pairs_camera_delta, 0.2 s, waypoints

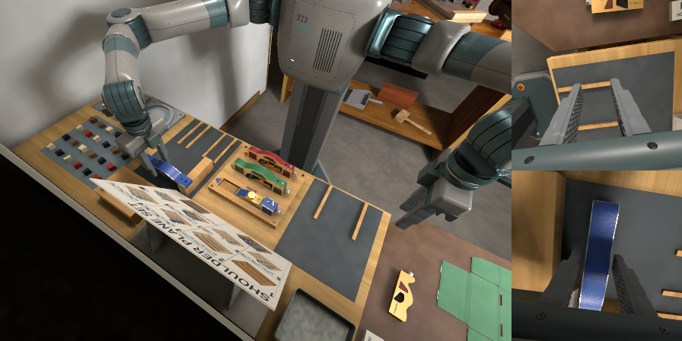R -307 -14 731, -3 58 81, 53 -68 51, 45. L 346 104 530, -4 58 81, -53 68 -51, 40. Base. Camera 649, 3 -58 -81

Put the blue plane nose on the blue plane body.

R: position x=-1 y=+4 z=+6 | L: position x=+0 y=+0 z=+0 rotation rx=+0.0 ry=+0.1 rz=+0.0 | base forward=+0 left=+0 turn_left=+0.0
